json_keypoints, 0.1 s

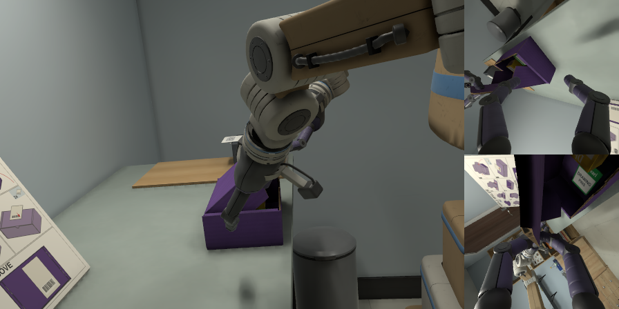R 395 56 167, 40 84 -37, -59 -7 -80, 0, tips 0 -11 144, 0 1 144. L 423 210 113, 33 -61 -72, 47 77 -43, 75, tips 0 47 146, 0 -45 147. Base. Camera 279 827 344, 25 -94 -24, -97 -23 -11
{"right": {"points": [346.3, -44.2, 211.1, 400.7, 57.0, 174.9, 388.8, 55.7, 158.8], "thumb": [0.0, -11.1, 144.4], "index": [0.0, 1.4, 143.9]}, "left": {"points": [382.8, 282.6, 199.4, 444.8, 246.0, 92.3, 400.3, 173.1, 133.5], "thumb": [0.0, 46.8, 146.2], "index": [0.0, -44.5, 147.0]}, "base": [0.0, 0.0, 0.000]}

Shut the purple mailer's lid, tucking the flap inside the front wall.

{"right": {"points": [355.9, -42.6, 222.6, 408.8, 58.3, 183.5, 396.4, 56.8, 167.9], "thumb": [0.0, 18.0, 126.8], "index": [0.0, -35.7, 113.9]}, "left": {"points": [436.5, 306.6, 194.2, 486.5, 267.0, 79.9, 446.4, 189.3, 137.2], "thumb": [0.0, 50.8, 145.9], "index": [0.0, -50.4, 146.6]}, "base": [-0.1, 0.0, 0.000]}
